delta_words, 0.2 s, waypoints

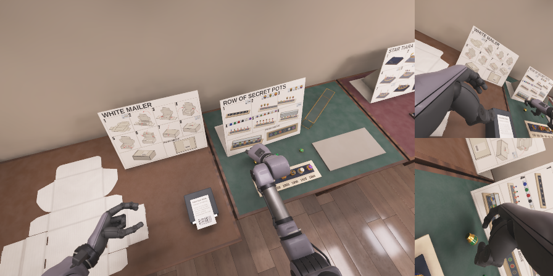R 239 830 364, 34 91 25, -66 4 75, 18, tips 15 23 108, 23 69 109, 5 44 74, -11 40 66, -27 38 60. L -225 640 82, 83 43 35, 47 -23 -85, 48, tips 15 -16 124, 23 -78 126, 5 -78 125, -11 -40 66, -27 -37 59. Base. Head -17 60. Camera 877, 0 87 50, 100 0 0

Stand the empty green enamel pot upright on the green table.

R right 11 up 2 away 1 tipnear 18 ccw 1 tipleft 13 open 1t500500500i500500500m500500500r500500500l500500500 L away 1 open 1t500500500i500500500m500500500r500500500l500500500 B500499500 E502500
